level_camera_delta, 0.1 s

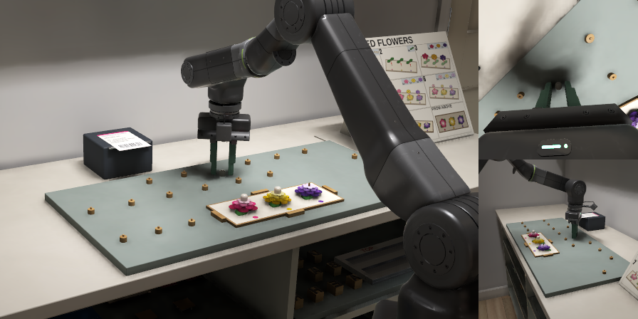R -8 565 1508, 0 100 0, 100 0 0, 26. Base. Camera 597, 2 34 94, 100 -5 0

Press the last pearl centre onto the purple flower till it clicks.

R500501500 B500500500
